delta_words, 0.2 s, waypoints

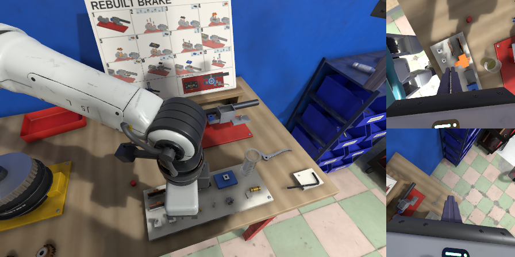R 347 196 299, 18 97 18, 70 0 -71, 0. L -18 422 148, 0 100 0, -3 0 100, 4. Base. Head 0 48. Camera 481, 0 74 67, 100 0 0

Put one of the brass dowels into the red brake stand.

R right 0 L left 9 up 29 away 34 ccw 3 close 4 B500500500 E500500
